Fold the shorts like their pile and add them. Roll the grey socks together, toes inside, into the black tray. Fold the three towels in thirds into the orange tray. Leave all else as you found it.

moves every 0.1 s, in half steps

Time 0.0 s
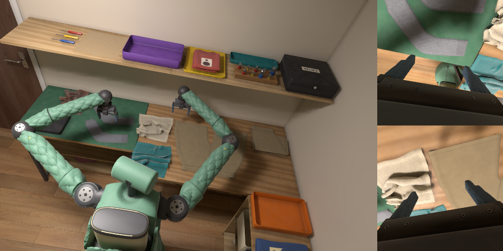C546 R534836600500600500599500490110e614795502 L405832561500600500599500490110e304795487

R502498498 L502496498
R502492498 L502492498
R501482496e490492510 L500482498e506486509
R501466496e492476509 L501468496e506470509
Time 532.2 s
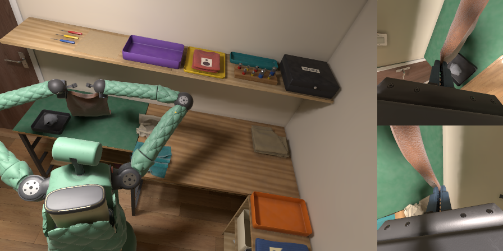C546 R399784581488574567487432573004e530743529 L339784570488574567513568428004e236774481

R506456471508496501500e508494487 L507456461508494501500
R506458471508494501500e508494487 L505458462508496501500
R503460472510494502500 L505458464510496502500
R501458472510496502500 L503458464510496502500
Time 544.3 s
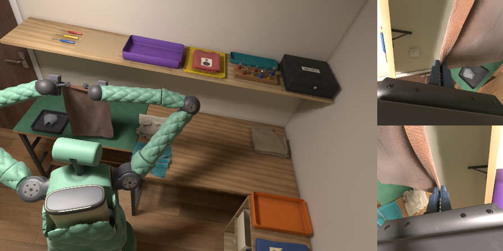C546 R412752551501556583501417556004e537728506 L347752552501556583499583444004e235764471

hold
hold
hold
hold
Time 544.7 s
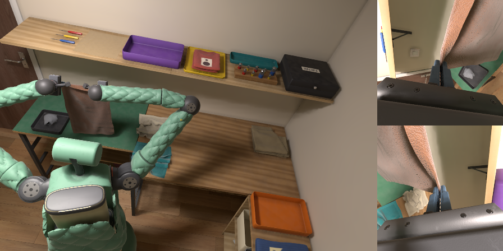C546 R412752551501556583501417556004e537728506 L347752552501556583499583444004e235764471

hold
hold
hold
hold
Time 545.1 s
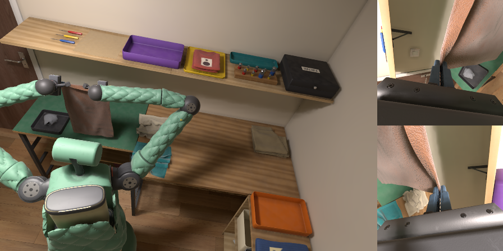C546 R412752551501556583501417556004e537728506 L347752552501556583499583444004e235764471

hold
hold
hold
hold
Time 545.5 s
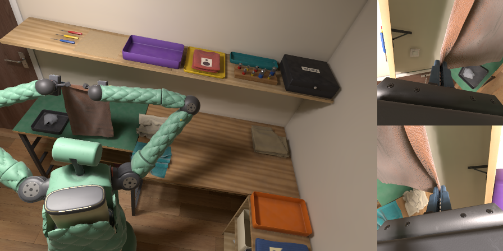C546 R412752551501556583501417556004e537728506 L347752552501556583499583444004e235764471

hold
hold
hold
hold
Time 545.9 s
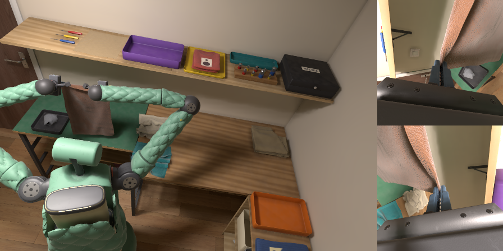C546 R412752551501556583501417556004e537728506 L347752552501556583499583444004e235764471

hold
hold
hold
hold
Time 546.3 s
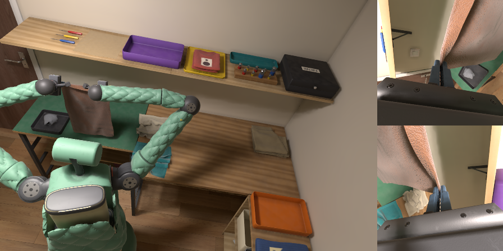C546 R412752551501556583501417556004e537728506 L347752552501556583499583444004e235764471

hold
hold
hold
hold
